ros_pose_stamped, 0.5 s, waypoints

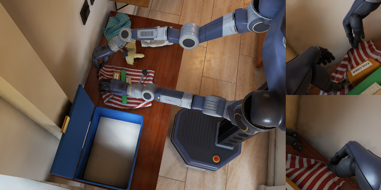R 750 -28 54, 18 39 -90, 87 36 32, 0, tips 16 40 125, 21 49 125, 7 46 125, -12 47 121, -28 49 109. L 669 64 43, 61 -4 -79, -79 -4 -61, 66, tips 15 -6 124, 21 -88 126, 4 -87 125, -13 -87 122, -28 -90 109. Base. Camera 402 538 1233, 7 -37 -93, -97 -23 2
right_pose: {position: {x: 0.7496, y: -0.0277, z: 0.0537}, orientation: {x: -0.522, y: -0.824, z: -0.216, w: 0.031}}
right_gripper: {position: 0.0000}
right_thumb: {thumb_x: 0.0159, thumb_y: 0.0404, thumb_z: 0.1248}
right_index: {index_x: 0.0209, index_y: 0.0486, index_z: 0.1251}
right_middle: {middle_x: 0.0074, middle_y: 0.0463, middle_z: 0.1250}
right_ring: {ring_x: -0.0123, ring_y: 0.0467, ring_z: 0.1212}
right_little: {little_x: -0.0280, little_y: 0.0487, little_z: 0.1088}
left_pose: {position: {x: 0.6691, y: 0.0637, z: 0.0426}, orientation: {x: -0.677, y: 0.661, z: -0.246, w: 0.210}}
left_gripper: {position: 0.0659}
left_thumb: {thumb_x: 0.0146, thumb_y: -0.0063, thumb_z: 0.1244}
left_index: {index_x: 0.0209, index_y: -0.0875, index_z: 0.1257}
left_middle: {middle_x: 0.0042, middle_y: -0.0870, middle_z: 0.1255}
left_ring: {ring_x: -0.0125, ring_y: -0.0873, ring_z: 0.1219}
left_little: {little_x: -0.0280, little_y: -0.0902, little_z: 0.1088}
base: {forward: 0.0000, left: 0.0000, turn_left: 0.000}

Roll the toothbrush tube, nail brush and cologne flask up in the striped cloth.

right_pose: {position: {x: 0.7497, y: -0.0277, z: 0.0538}, orientation: {x: -0.522, y: -0.824, z: -0.216, w: 0.030}}
right_thumb: {thumb_x: 0.0190, thumb_y: 0.0724, thumb_z: 0.1090}
right_index: {index_x: 0.0190, index_y: 0.0304, index_z: 0.1163}
right_middle: {middle_x: 0.0052, middle_y: 0.0382, middle_z: 0.1202}
right_ring: {ring_x: -0.0123, ring_y: 0.0465, ring_z: 0.1211}
right_little: {little_x: -0.0279, little_y: 0.0486, little_z: 0.1087}
left_pose: {position: {x: 0.6705, y: 0.0550, z: 0.0421}, orientation: {x: -0.677, y: 0.661, z: -0.245, w: 0.211}}
left_gripper: {position: 0.0662}
left_thumb: {thumb_x: 0.0151, thumb_y: -0.0064, thumb_z: 0.1244}
left_index: {index_x: 0.0208, index_y: -0.0877, index_z: 0.1257}
left_middle: {middle_x: 0.0042, middle_y: -0.0872, middle_z: 0.1255}
left_ring: {ring_x: -0.0125, ring_y: -0.0874, ring_z: 0.1219}
left_little: {little_x: -0.0279, little_y: -0.0902, little_z: 0.1088}
base: {forward: -0.0001, left: 0.0000, turn_left: 0.000}
